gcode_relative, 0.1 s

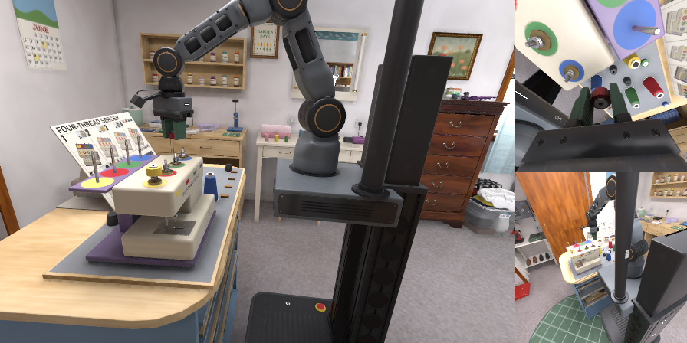R 479 62 261, 0 -1 -100, 94 -33 0, 28. Base. Camera 179 744 406, 8 -94 -33, -99 -10 5

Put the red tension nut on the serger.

G91 G1 X-7.1 Y21.3 Z5.1 A-0.1 B0.0 C1.4 S15.8
